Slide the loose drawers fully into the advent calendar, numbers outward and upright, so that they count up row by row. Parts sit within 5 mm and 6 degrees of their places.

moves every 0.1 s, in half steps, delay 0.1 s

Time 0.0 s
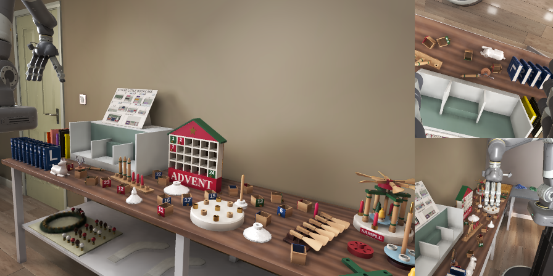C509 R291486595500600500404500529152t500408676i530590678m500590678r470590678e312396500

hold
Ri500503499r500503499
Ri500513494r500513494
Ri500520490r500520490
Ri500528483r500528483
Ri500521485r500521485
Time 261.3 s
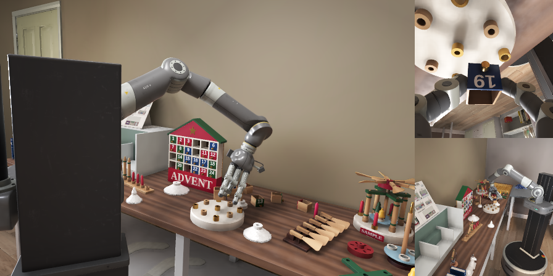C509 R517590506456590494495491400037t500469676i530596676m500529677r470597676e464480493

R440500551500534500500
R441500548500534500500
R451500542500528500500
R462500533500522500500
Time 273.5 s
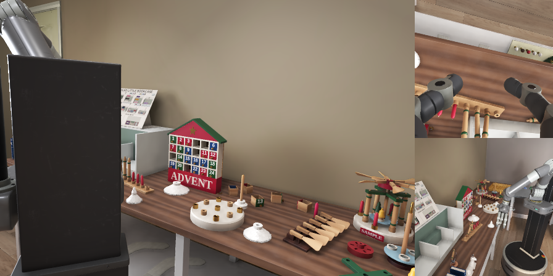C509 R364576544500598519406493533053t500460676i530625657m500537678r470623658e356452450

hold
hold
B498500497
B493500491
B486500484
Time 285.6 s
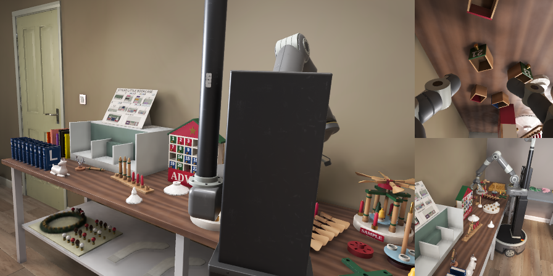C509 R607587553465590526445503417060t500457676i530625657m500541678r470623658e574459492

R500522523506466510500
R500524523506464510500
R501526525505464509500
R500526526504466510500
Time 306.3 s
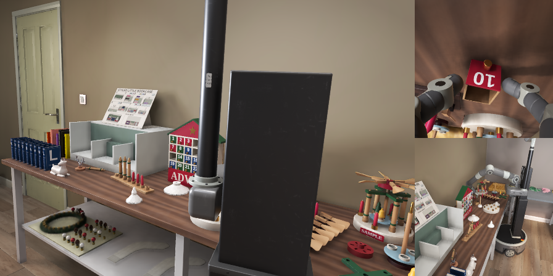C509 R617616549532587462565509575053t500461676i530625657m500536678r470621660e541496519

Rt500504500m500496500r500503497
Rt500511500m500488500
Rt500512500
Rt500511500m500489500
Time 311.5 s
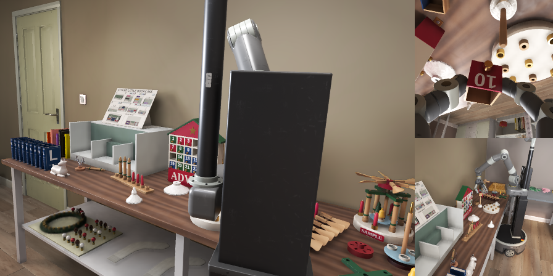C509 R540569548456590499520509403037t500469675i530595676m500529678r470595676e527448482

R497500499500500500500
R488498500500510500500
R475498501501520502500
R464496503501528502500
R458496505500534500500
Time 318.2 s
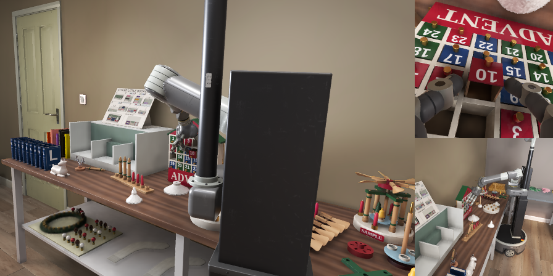C509 R483570590525586544408507538054t500460676i530615664m500537678r470615665e464491463

R488500477i500507495r500507494
R476498465i500505496
R471500464r500505496
R470504474500498500500r500505496
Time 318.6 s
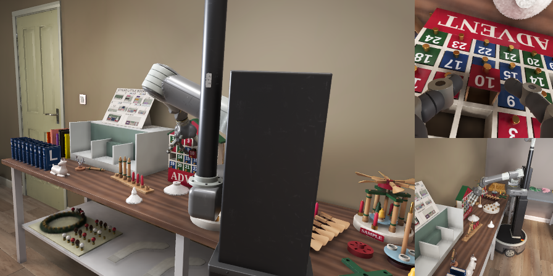C509 R479570585525586544408507538054t500460676i530624658m500537678r470620661e461490457

R469506491500496500500r500504496
R469506507500494500500
R479506520500494500500r500503498
R494504529r500505496
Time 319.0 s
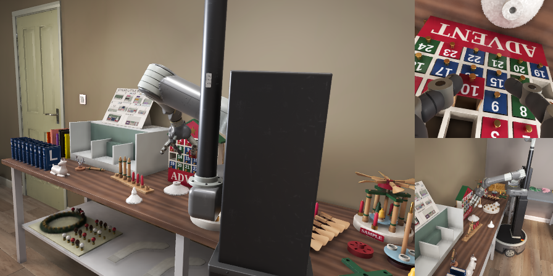C509 R473572584523586545406507535054t500460676i530624657m500537678r470621660e461492457

R509500534r500503497
R519498535
R520496532
R518496526r500503497
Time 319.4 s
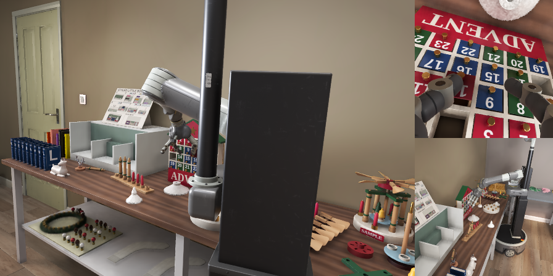C509 R475572592523586545406507534054t500460676i530624657m500537678r470622659e463493464

R512498519
R506500510
hold
hold
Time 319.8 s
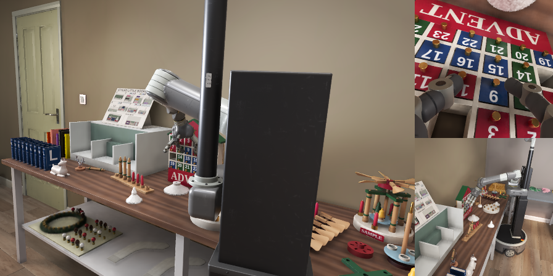C509 R477572594523586545406507534053t500461676i530624657m500537678r470623659e464493466

R491498482t500492500m500506500
R482492459500500500500t500490500m500507500
R480478437498502501500t500493500
R490464431495502503500
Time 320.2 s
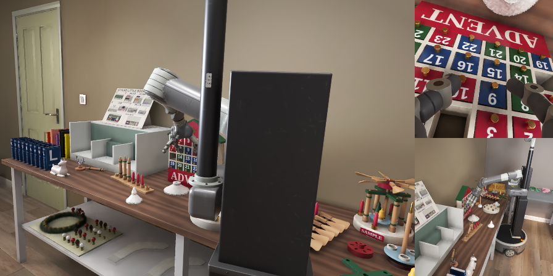C509 R474569586523587545406507535066t500454676i530624657m500543678r470623659e462491459

R513446433493504504500
R534430441490506504500e524430462
R549420453489506505500e534426479
R562416467487506506500
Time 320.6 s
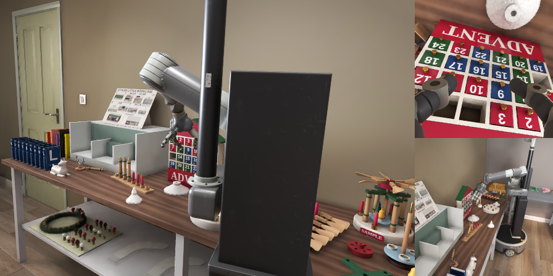C509 R480555574521590539407505537068t500453676i530624657m500544678r470623659e466476449

R570418476487506506500
R576418482487508506500
R578420485489508505500
R582424492489508505500
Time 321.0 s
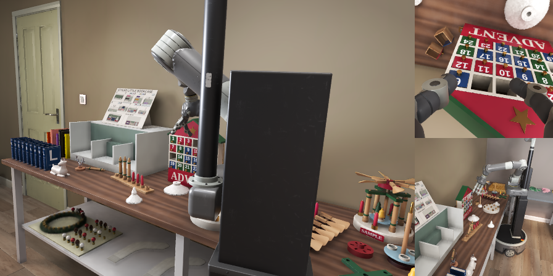C509 R495538569518594530409504541068t500453676i530624657m500544678r470623659e476463450

R588434498489510505500
R594442503491512505500
R602456513493516504500
R604470520493518504500
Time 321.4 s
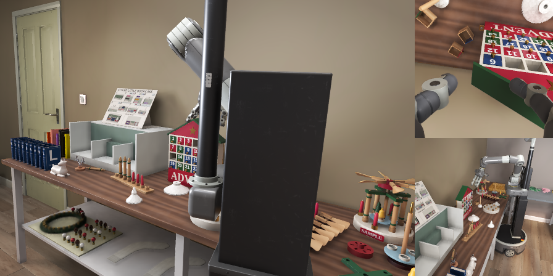C509 R512526569516596524412503547068t500453676i530624657m500544678r470623659e486456457

R602490531496518505500
R600506537498520504500
R594528538496522505500r500503497
R583548540496524505500
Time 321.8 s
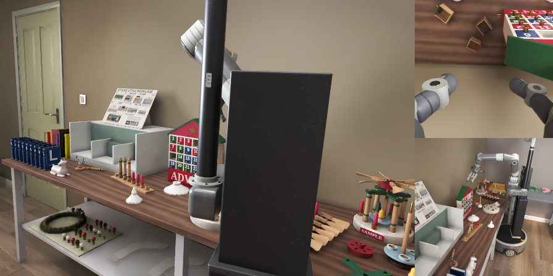C509 R537526577516597517421502561068t500453676i530624657m500544678r470623659e494457472

R571568539496526505500
R555582536497526507500
R540592534498524508500
R531600531498522508500
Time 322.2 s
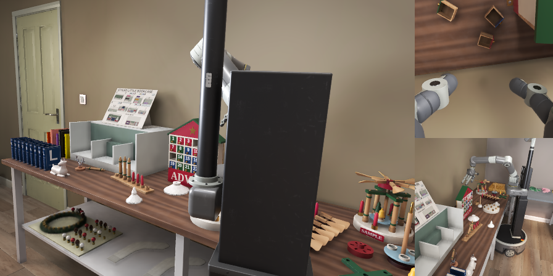C509 R550544585513599510434501575068t500453676i530624657m500544678r470622659e500467488

R523602526497518507500
R518604522497516507500
R514606519499514506500
R515606517500512504500
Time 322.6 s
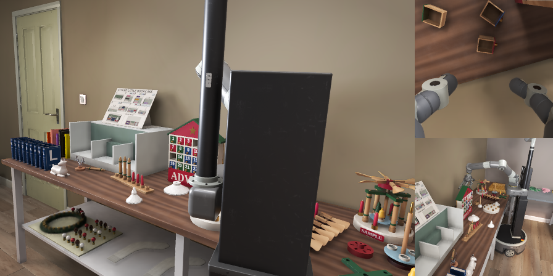C509 R555567590510599505445501583068t500453676i530624657m500544678r470622659e503479500

R511606514500508504500
R511604510501506502500
R509596506501504502500
R505582504
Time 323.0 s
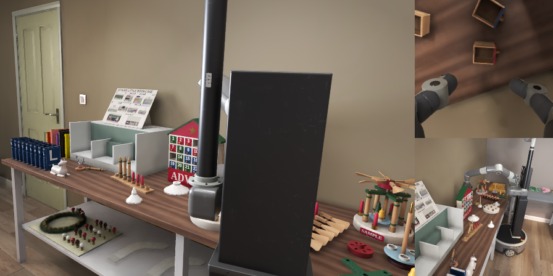C509 R557587592508600504449500586068t500453676i530624657m500544678r470622659e505491508

R507562503
R504542502
R500520500
hold
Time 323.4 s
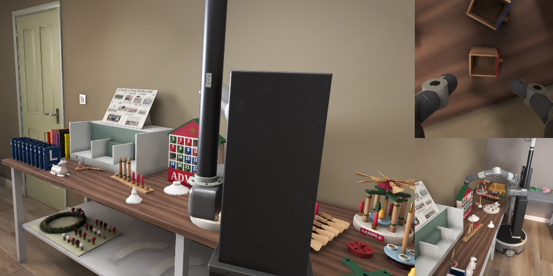C509 R558600593507600505449500586068t500453676i530624657m500544678r470622659e506496510

hold
hold
R501522502
R502546503t500501500m500499500r500502498
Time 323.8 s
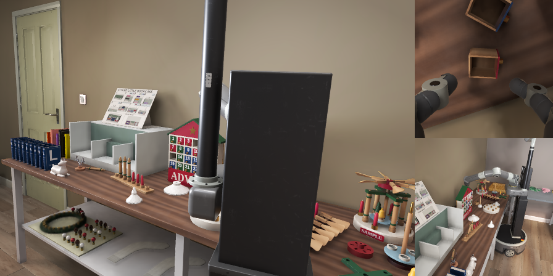C509 R558603593507600505449500586068t500453676i530624657m500544678r470622659e506497510

R504556502499500498500t500504499i500498501m500494499r500501499
R504554502t500504500i500500499m500497500r500503497
R501544502t500506499i500500501m500492499r500502498
R501534502t500513498i500497503m500482497r500499501
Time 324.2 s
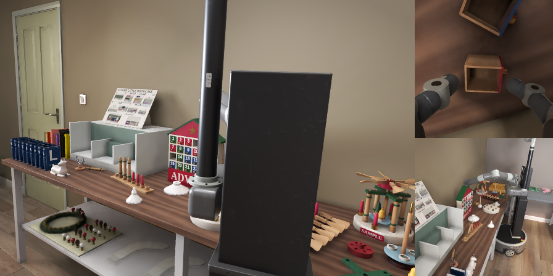C509 R558613593508600504449501586060t500457676i530623657m500540678r470621660e506504513

R500516500t500501500i500501499m500501500r500505496
Rr500505496
R500502500t500495501i500503498m500509502
Rt500503501m500497501
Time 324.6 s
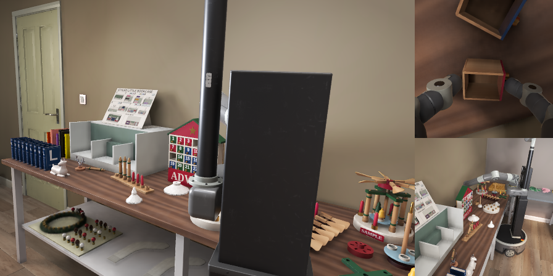C509 R558615594508600504449500586059t500458676i530625656m500540678r470624657e507506513

Rt500512500m500489500
Rm500488500
hold
Rt500509497i500498502m500482494r500497503
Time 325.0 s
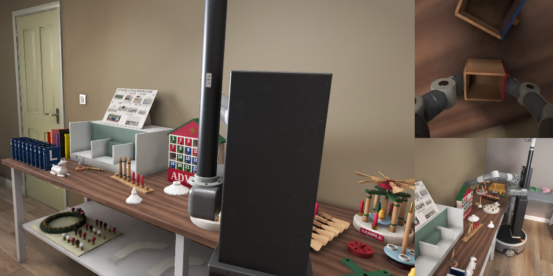C509 R558615594508600504449500586048t500465676i530625657m500536679r470625657e507506513

Rt500520493i500495504m500464486r500493506
Rt500529489i500491507m500452478r500493506
Rt500530489i500492506m500455480r500492506
Rt500531488i500492506m500454479r500492506
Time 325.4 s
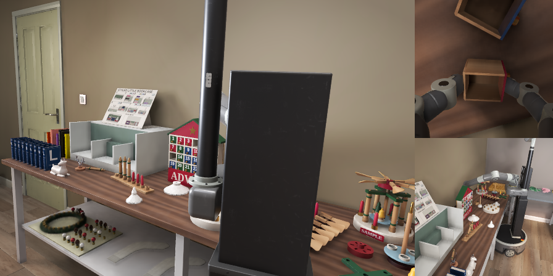C509 R558615594508600504449500586045t500465676i530616664m500533678r470616664e507506513

Rt500531489i500492505r500492506
Ri500492505m500453479r500492505
R502496499t500530489i500492505r500492505
R503478498500498500500i500492505r500493504
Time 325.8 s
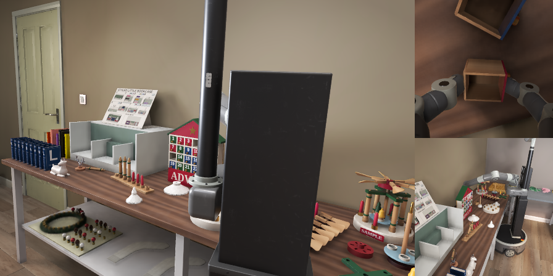C509 R558615594508600504449500586045t500466675i530607670m500534678r470607670e507505513

R505460497500494500500i500492505r500492504
R510456494500486500500i500492504
R516460492498476501500r500494503
R523468491498470501500i500496502r500494503
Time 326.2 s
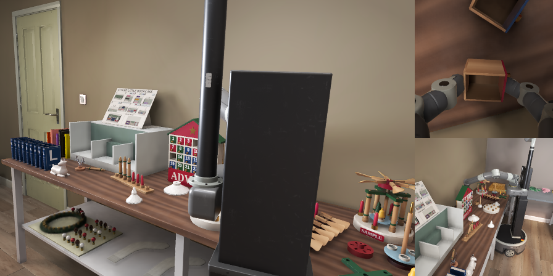C509 R561607592507600505440500580045t500466675i530598675m500534678r470599674e507499512

R528474488500466500500
R529480487500464500500
R528484488500464500500
R528488488498464501500
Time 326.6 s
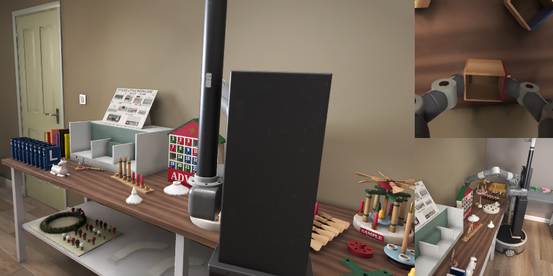C509 R567602590506600507421500561045t500466675i530596676m500534678r470595676e510494511

R528490488498464501500
R529490487500464500500
R531490486500466500500
R531492486500466500500
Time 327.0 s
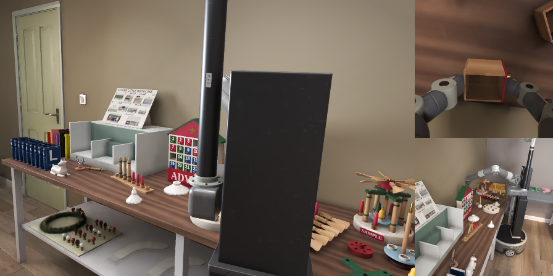C509 R573600587503600508407500537045t500466675i530596676m500534678r470595676e514490512

R534494486500464500500
R536494485500464500500
R536494482500464500500
R539498483500464500500
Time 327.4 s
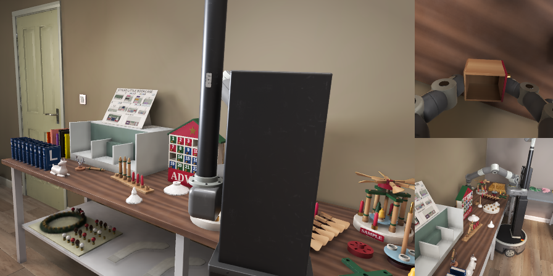C509 R582598583501600508400500507045t500466675i530596676m500534678r470595676e519487512

R539502483500464500500
R539504483499464498500
R536504485500464500500
R536506485500466500500
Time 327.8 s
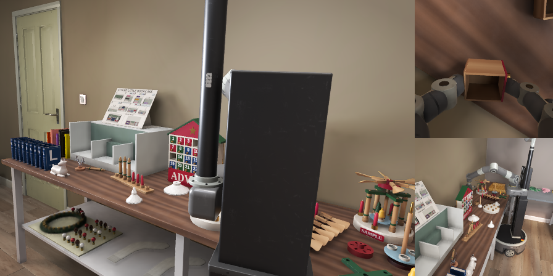C509 R589599580499600508402500482045t500466675i530596676m500534678r470595676e526486513

R534508483500466500500
R533510485500464500500
R531510486500464500500e523508507
R531514486500464500500e521510508
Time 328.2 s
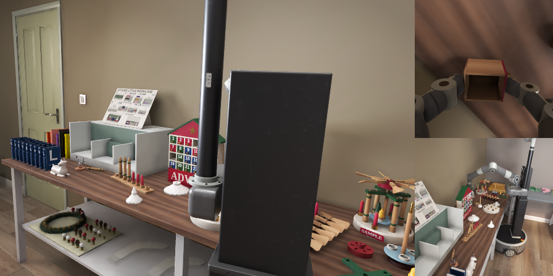C509 R596601577497600507410500456045t500466675i530596676m500534678r470595676e531487515

R531518486500466500500
R528524488501468502500
R525532487503472501500
R518540491502480499500
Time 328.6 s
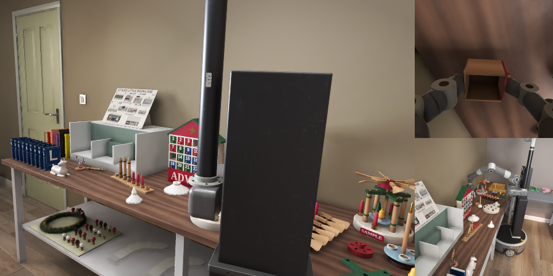C509 R602607574494600507424500435045t500466675i530596676m500534678r470595676e537490517

R511542495500488500500
R503536498500494500500
R502526499
R499512498
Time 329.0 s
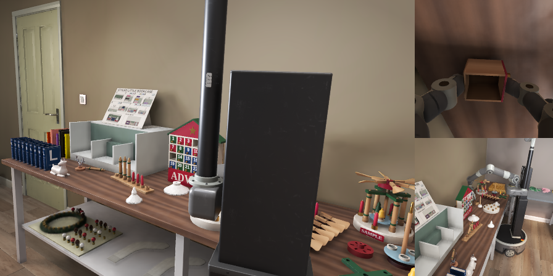C509 R604615573494600507428500431045t500466675i530596676m500534678r470595676e540494519

hold
R500500500
hold
Rt500523493i500499500m500463486
Rt500508498m500487497
Rt500499500i500501500m500501500
R500500500500498500500t500498500i500501500m500502500
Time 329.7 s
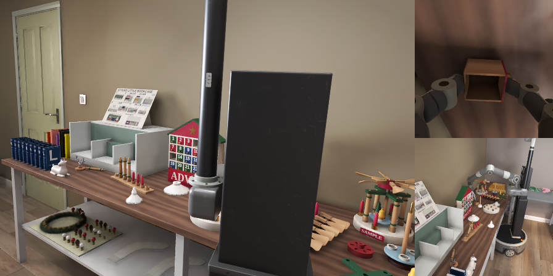C509 R604615573494600507428500431047t500464676i530595676m500535678r470595676e540495519

Rt500497500m500502500
Rt500496500m500503500
Rt500491500i500514492m500507500r500514492
Rt500493500i500520487m500506500r500519489
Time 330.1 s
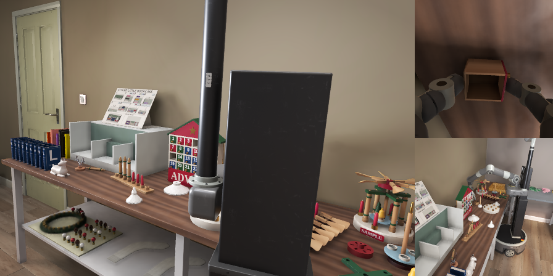C509 R604615573494600507428500430056t500460676i530599675m500539678r470597675e540495519

Ri500520487r500520488
Ri500515489m500501500r500517488
Ri500510493r500511491
Ri500506495r500507494
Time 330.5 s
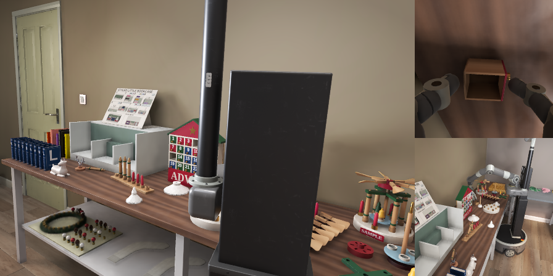C509 R604615573494600507428500430064t500455676i530621660m500543678r470620660e540495519

Rr500504497
Ri500502498
hold
R502496499t500501500m500499500
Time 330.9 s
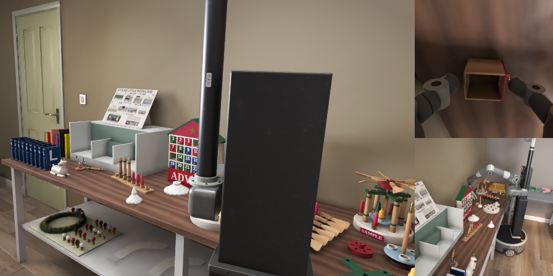C509 R604615573494600507428500430064t500455676i530624657m500543678r470625657e540495519

R501478497500502500500t500504500i500499501m500494499r500499501
R502454496501506502500t500501500i500501500m500499500r500500499
R501436494505514504500t500505500i500498502m500493499r500499501
R503432493506522506500t500499500i500500499m500501500r500502498
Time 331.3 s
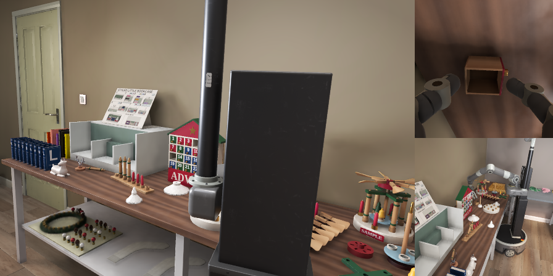C509 R604608573494599508426501433059t500457676i530625657m500540678r470623659e539488517

R502446492507528507500t500499500m500502500
R499462491510532508500i500504496r500503497
R498472492511534507500i500505496
R495474489510534505500
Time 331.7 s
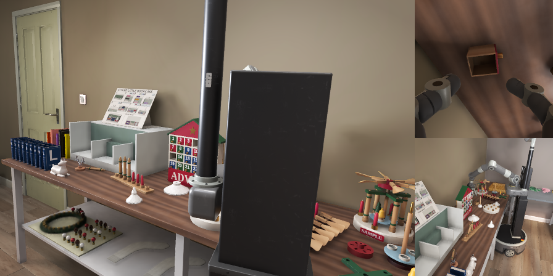C509 R604597571491598518411500454060t500457676i530622660m500541678r470623659e539479512

R493478488512534504500r500503497
R490484487512536504500i500501499e476472480
R488486484512536504500e473474479
R486490485513536502500
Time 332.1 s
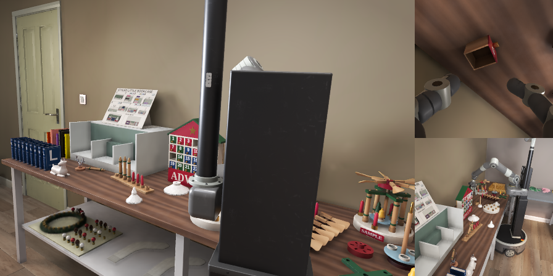C509 R602593569494596528403500477061t500457676i530625657m500541678r470622659e534472507

R486490485513536502500
R483494484513536502500
R483496484512534500500
R484498486513534499500
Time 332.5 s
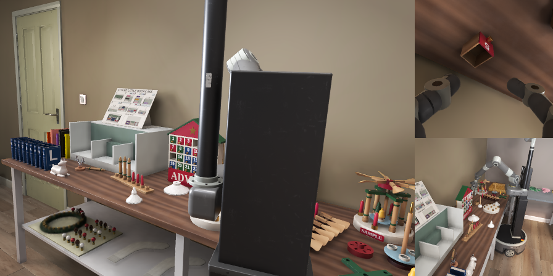C509 R599591565503592539400500508061t500457676i530625657m500541678r470622659e528466502

R485500488515536498500
R487504490514536496500e459494483
R488508491511534495500e458504488
R490510492511530495500e459508490
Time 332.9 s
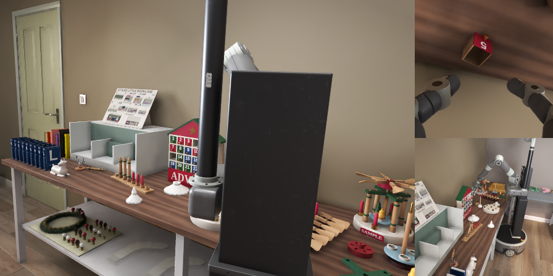C509 R596592563515588545405500531061t500457676i530625657m500541678r470622659e520465498

R493512493511526495500
R495514496509524495500
R498524501509522495500
R500532507507518496500
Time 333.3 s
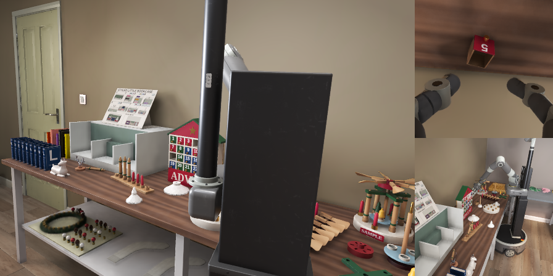C509 R595595562528583548414499552061t500457676i530625657m500541678r470622659e512469498

R505534511504510495500
R507532512502504499500
R505520509
R502506503500500500500
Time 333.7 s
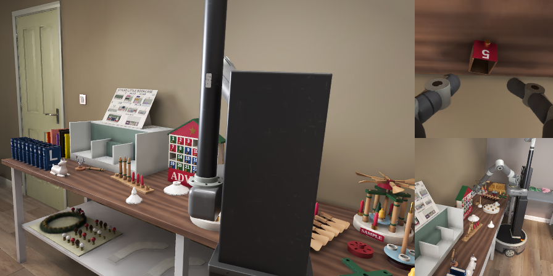C509 R596602564532582547417500556061t500457676i530625657m500541678r470622659e510476502

hold
hold
R507520507
R512540516r500502498
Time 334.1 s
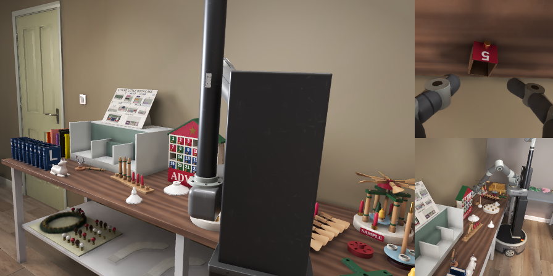C509 R597603565532582547417500556061t500457676i530625657m500541678r470622659e510478503

R513550520t500504499i500498502m500493499e497560533
R513548520502498499500t500503500i500499500m500497500e497558530
R511540514t500505499i500499501m500492499e503544524
R509530511t500513498i500496503m500482496r500499501e505532516
